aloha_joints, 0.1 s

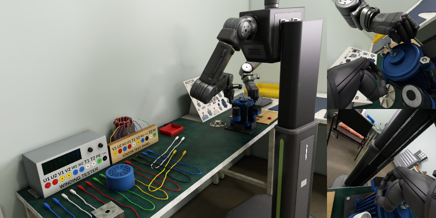R joints 66 42 -116 116 101 -54 -92, 218 -103 166, -9 5 -99, -88 47 10, 2, tips 15 27 90, 16 48 92, 5 37 59, -8 34 53, -17 33 48. L joints 7 38 -61 127 14 -53 15, 292 13 167, 6 -8 -100, -56 83 -10, 2, tips 15 -29 90, 15 -50 92, 6 -37 59, -8 -34 53, -18 -33 48. Torso joints 870. Base. Camera -779 1151 627, 81 -50 -29, -55 -83 -8
[0.122, 0.667, -1.072, 2.209, 0.237, -0.922, 0.256, 0.02, 0.015, -0.029, 0.090, 0.015, -0.050, 0.092, 0.006, -0.037, 0.059, -0.008, -0.034, 0.053, -0.018, -0.033, 0.048, 1.157, 0.734, -2.029, 2.023, 1.770, -0.937, -1.599, 0.03, 0.015, 0.027, 0.090, 0.016, 0.048, 0.092, 0.005, 0.037, 0.059, -0.008, 0.034, 0.053, -0.017, 0.033, 0.048, 0.870, 0.000, 0.000, 0.000]

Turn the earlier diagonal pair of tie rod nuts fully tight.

[0.449, 0.735, -1.283, 2.111, 0.777, -0.790, -0.225, 0.00, 0.020, -0.057, 0.066, 0.023, -0.021, 0.065, 0.006, -0.037, 0.056, -0.008, -0.034, 0.051, -0.018, -0.033, 0.046, 1.113, 0.904, -2.039, 2.123, 1.643, -0.650, -1.278, 0.00, 0.020, 0.057, 0.065, 0.022, 0.021, 0.065, 0.005, 0.036, 0.056, -0.008, 0.034, 0.051, -0.017, 0.033, 0.046, 0.870, 0.000, 0.000, 0.000]
